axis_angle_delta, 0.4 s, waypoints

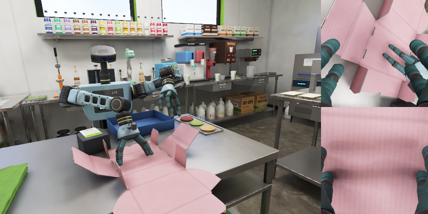R 679 -22 23, 45 5 -89, 12 -99 0, 112, tips 19 -66 131, 19 66 131, -19 66 131, -19 -66 132. L 603 188 165, 61 -28 -74, 37 -73 57, 84, tips 19 50 131, 19 -50 131, -19 -50 131, -19 50 131. Base. Camera 1343 -209 390, -88 41 -24, 43 90 -5

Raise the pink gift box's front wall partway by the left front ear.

right position: 0.1 0.0 -0.8; rotation: -0.98 -0.17 0.05 2.1; thumb: 0.0 0.0 0.0; index: 0.0 0.0 0.0; middle: 0.0 -0.1 0.0; ring: 0.0 1.3 0.4
left position: -1.7 -3.1 -1.5; rotation: 0.77 0.27 -0.57 19.2; gripper: 8.5; thumb: 0.0 0.0 0.0; index: 0.0 0.0 0.0; middle: 0.0 0.0 0.0; ring: 0.0 0.0 0.0
base: 0.0 0.0 0.0
